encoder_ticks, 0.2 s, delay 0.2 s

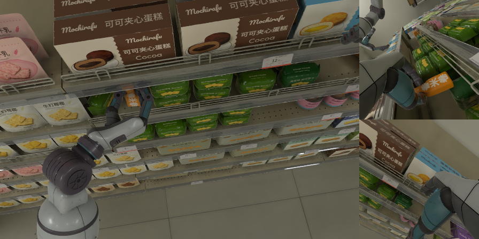R joints 163 34 -74 96 -84 108 -117, 597 -74 1474, 0 0 -100, 100 0 0, 119, tips 21 -14 152, 30 130 154, 6 130 155. L joints 67 65 7 110 110 -56 -106, 716 408 1305, 98 -17 -9, 17 99 0, 17, tips 22 -38 153, 30 -75 154, 6 -76 154. Torso joints 367. Camera 310 300 2040, 39 0 -92, -15 -99 -6
3904,2438,1211,3140,1089,3280,719,119,21,-14,152,30,130,154,6,130,155,2809,2783,2126,3302,3305,1413,843,17,22,-38,153,30,-75,154,6,-76,154,367

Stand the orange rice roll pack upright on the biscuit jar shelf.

3905,2438,1211,3141,1089,3280,719,119,21,-14,152,30,130,154,6,130,155,2712,2792,2237,3370,3308,1409,882,14,22,-39,153,30,-74,154,6,-75,154,367
